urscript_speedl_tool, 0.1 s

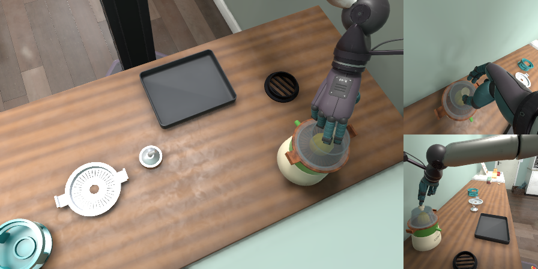R 327 601 267, 30 94 -17, -50 0 -87, 40, tips 15 19 124, 24 74 125, 6 75 125, -10 40 66, -21 39 60. Camera 847, 4 92 38, 100 -5 0

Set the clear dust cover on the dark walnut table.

speedl(in_tool([-0.009, -0.012, 0.042, 0.00, 0.00, 0.00]), a=5)
rq_move(148)
set_thumb([0.000, 0.000, 0.000])
set_index([0.000, 0.000, 0.000])
set_middle([0.000, 0.000, 0.000])
set_ring([0.000, 0.000, 0.000])
set_little([0.000, 0.000, 0.000])
